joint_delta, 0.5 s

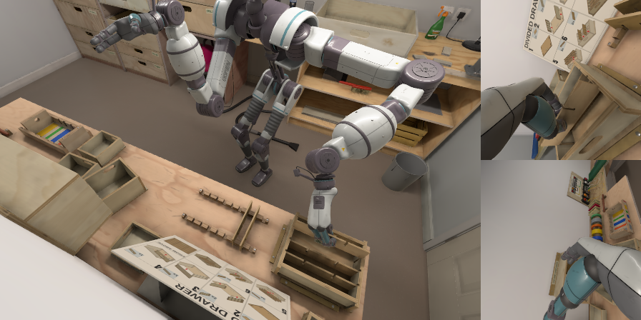R joints 71 -21 -4 132 -11 -92 96, 731 -37 538, 72 69 8, 67 -67 -32, 119, tips 21 -14 152, 30 130 154, 6 130 155. L joints 90 97 -79 110 30 -62 45, 568 773 125, -12 58 -81, -95 -31 -9, 1, tips 21 -46 153, 30 -66 154, 6 -68 154. Torso joints 418. Base. Camera 982 757 849, -46 -44 -77, -71 70 3

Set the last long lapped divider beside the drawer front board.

R500500499499499501500500t500500500 L492494495491496508507499t504472489i500516493m500510495 B500500500
